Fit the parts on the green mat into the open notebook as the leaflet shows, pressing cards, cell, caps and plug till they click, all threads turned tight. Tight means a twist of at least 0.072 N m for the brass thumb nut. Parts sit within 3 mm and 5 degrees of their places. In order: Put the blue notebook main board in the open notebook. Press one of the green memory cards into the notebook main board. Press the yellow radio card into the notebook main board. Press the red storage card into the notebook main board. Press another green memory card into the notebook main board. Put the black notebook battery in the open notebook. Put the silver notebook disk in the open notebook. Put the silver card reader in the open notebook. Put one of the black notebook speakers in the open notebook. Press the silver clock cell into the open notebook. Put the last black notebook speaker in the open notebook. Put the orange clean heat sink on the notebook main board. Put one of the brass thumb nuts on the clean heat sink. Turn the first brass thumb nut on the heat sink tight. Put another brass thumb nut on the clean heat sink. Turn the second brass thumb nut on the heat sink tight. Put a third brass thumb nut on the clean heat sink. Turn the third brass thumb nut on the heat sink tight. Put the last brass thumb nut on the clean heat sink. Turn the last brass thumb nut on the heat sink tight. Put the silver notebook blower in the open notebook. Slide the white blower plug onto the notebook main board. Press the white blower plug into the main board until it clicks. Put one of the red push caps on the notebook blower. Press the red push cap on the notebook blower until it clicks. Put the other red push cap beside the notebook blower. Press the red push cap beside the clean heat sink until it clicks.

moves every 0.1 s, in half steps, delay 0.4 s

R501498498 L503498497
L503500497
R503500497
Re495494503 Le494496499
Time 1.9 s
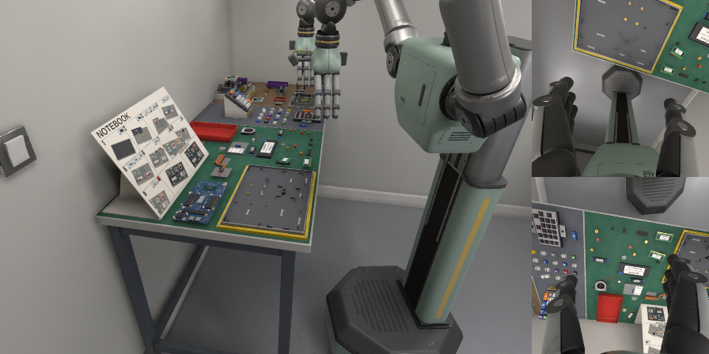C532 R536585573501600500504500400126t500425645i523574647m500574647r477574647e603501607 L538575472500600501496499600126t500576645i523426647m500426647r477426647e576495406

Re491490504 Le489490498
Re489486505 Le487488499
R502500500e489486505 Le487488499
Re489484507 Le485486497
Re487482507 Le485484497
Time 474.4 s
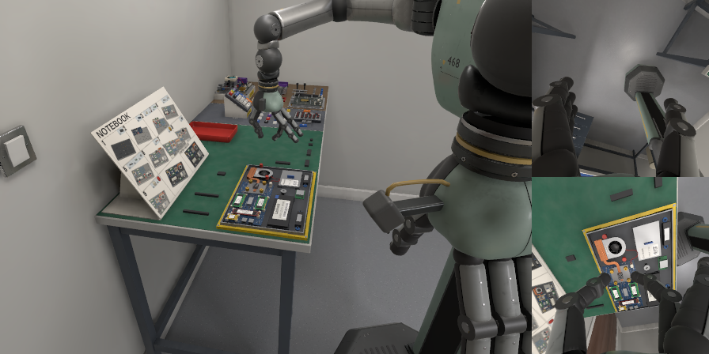C532 R502612497499600500594501465036t500473645i523602629m500526646r477601631e558521541 L543566304500600501484499599126t500576645i523426647m500426647r477426647e606484268

Rt500487500m500513500
Rt500487500m500512500
Rt500487500m500512500
Rt500487500m500512500
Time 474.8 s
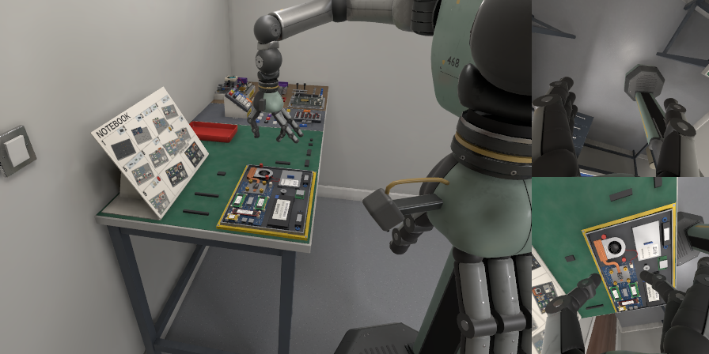C532 R502612498500600500594500465064t500459645i523602629m500540647r477601631e558521541 L544566304500600501484499599126t500576645i523426647m500426647r477426647e606484268

Rt500487500m500512500
Rt500487499m500512499
Rt500487499m500512499
Rt500490500m500510499
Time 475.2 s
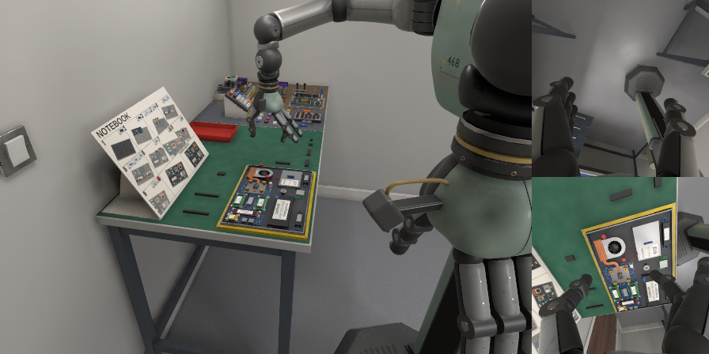C532 R502612498500600500594500465092t500445645i523602629m500555647r477601630e558521541 L544566304500600501484499599126t500576645i523426647m500426647r477426647e606484268

Rt500492500
hold
hold
hold
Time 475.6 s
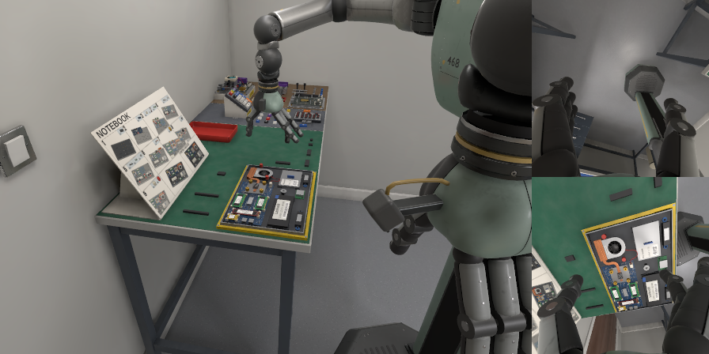C532 R502612498500600500594500465122t500430645i523602629m500570647r477601630e558521541 L544566304500600501484499599126t500576645i523426647m500426647r477426647e606484268

hold
hold
hold
hold
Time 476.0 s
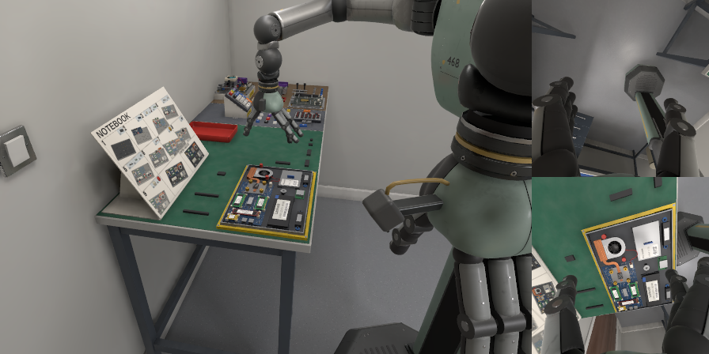C532 R502612498500600500594500465126t500424645i523602629m500574646r477601630e558521541 L544566304500600501484499599126t500576645i523426647m500426647r477426647e606484268

hold
hold
hold
hold
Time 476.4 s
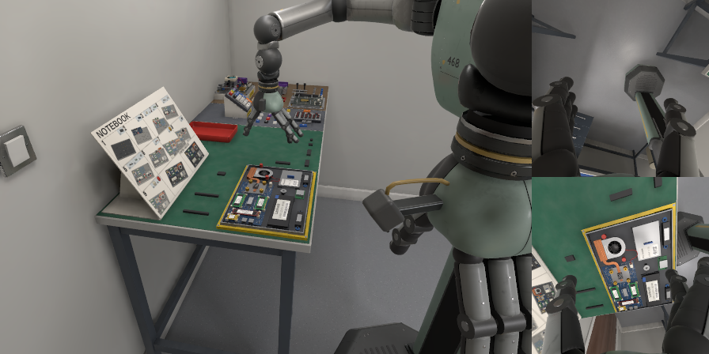C532 R502612498500600500594500465126t500424645i523602629m500574646r477601630e558521541 L544566304500600501484499599126t500576645i523426647m500426647r477426647e606484268

hold
hold
hold
hold
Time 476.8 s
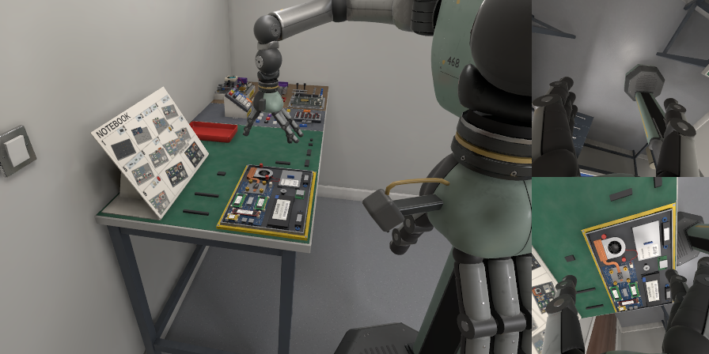C532 R502612498500600500594500465126t500424645i523602629m500574646r477601630e558521541 L544566304500600501484499599126t500576645i523426647m500426647r477426647e606484268

done
